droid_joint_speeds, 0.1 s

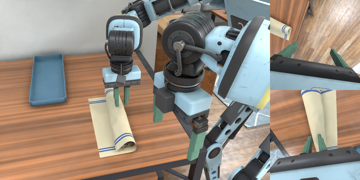R joints 86 34 -69 98 65 -95 162, 507 -165 70, 0 1 -100, 97 -24 0, 20. L joints 111 32 -78 92 85 -98 59, 544 155 211, 0 0 -100, 0 100 0, 110. Torso joints 398. Base. Camera 812 455 572, -42 -73 -55, -88 48 3

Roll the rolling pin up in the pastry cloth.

[-0.10, 0.14, 0.05, 0.28, -0.02, -0.04, 0.31, 0.82, 0.00, 0.02, 0.01, 0.05, 0.00, -0.01, 0.03, 0.00, 0.000, 0.025, -0.063, 0.17]
